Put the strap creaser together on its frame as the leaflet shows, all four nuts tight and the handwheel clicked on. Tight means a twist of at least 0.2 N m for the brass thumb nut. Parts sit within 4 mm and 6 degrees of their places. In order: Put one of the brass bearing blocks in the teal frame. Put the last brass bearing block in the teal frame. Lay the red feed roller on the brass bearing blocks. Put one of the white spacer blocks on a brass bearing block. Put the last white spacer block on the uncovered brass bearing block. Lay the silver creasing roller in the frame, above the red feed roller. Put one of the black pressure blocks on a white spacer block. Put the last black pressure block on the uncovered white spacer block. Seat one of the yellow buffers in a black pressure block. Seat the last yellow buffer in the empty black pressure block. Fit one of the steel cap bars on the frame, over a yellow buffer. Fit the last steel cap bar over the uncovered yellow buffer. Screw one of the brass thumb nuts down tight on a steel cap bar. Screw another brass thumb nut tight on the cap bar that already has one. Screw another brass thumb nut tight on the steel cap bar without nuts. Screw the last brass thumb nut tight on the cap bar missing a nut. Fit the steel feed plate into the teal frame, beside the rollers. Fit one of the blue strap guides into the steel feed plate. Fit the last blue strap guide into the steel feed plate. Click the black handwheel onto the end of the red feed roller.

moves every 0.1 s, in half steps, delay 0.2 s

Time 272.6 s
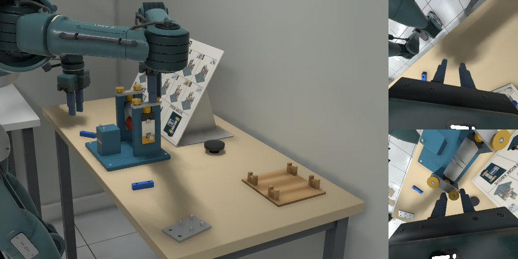C521 R474605578500600500499500600032e486555504 L409636641500600500538500592030e363558696

R500500500500380500500
R500500500498380500500
R500500500498396500481
R500500500500478500500
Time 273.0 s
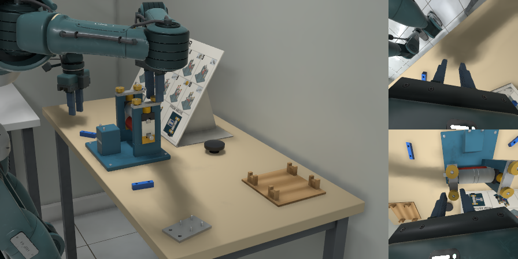C521 R474605578501600500430501571032e486554504 L409636641500600500538500592030e363557696

R500500500500564500500
R500500500500608500500e500498502
R500500500502618500500
R502500500502620498500
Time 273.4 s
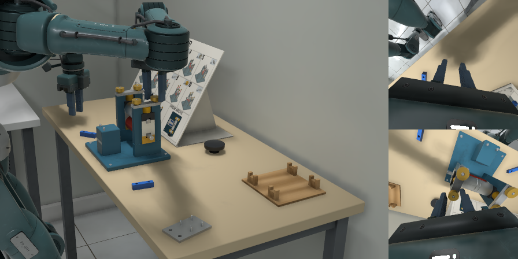C521 R474605578500600499423501564025e486555504 L409636641500600500538500592030e363557696

R502500500500618500500
R502500500502618500500
R502500498502620498500e500500498
R502500498500618498500
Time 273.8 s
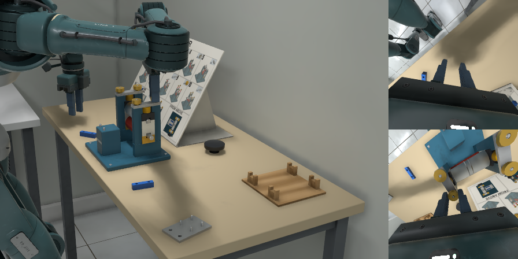C521 R474605578500600499488501599023e486555504 L409636641500600500538500592030e363557696

R502498498500618500500
R502498498502618500500
R501498496502618498500e500496498
R501498496500620498500
